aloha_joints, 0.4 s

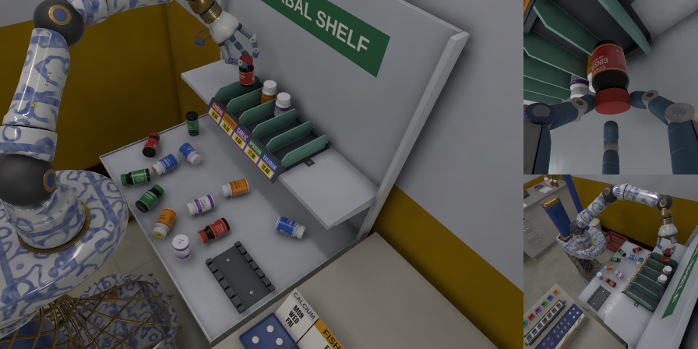R joints -52 52 -61 63 16 57 -7, 705 132 1131, 50 -39 -77, 86 36 37, 37, tips 0 -27 146, 28 15 148, -18 11 147. Torso joints 569. Base. Camera 142 -658 1728, 42 50 -76, 81 -59 5
[-0.911, 0.916, -1.071, 1.099, 0.286, 0.997, -0.114, 0.26, 0.000, -0.027, 0.146, 0.028, 0.015, 0.148, -0.018, 0.011, 0.147, 0.569, 0.000, 0.000, 0.000]

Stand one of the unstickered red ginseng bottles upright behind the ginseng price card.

[-0.862, 0.949, -1.044, 1.040, 0.308, 1.015, -0.104, 0.15, 0.000, -0.024, 0.145, 0.024, 0.011, 0.147, -0.018, 0.011, 0.147, 0.569, 0.000, 0.000, 0.000]
